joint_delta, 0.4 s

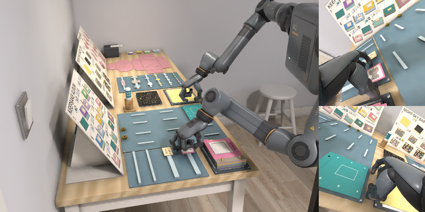R joints 15 94 -60 113 42 -11 58, 470 -380 22, -5 20 -98, 99 11 -3, 16, tips 17 24 107, 26 69 109, 6 44 74, -13 40 66. L joints 13 13 -51 100 -18 -89 77, 497 39 10, 0 0 -100, -92 -38 0, 35, tips 17 -11 112, 27 -81 113, 6 -44 75, -13 -40 66. Torso joints 691. Base. Camera 515 1028 649, 7 -90 -42, -100 -6 -3

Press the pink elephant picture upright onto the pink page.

R500500500500500500500501t500500501i500500500m500500499r500500500 L498500499493498507504497t500497496i500503496m500500500r500500500 B500500500
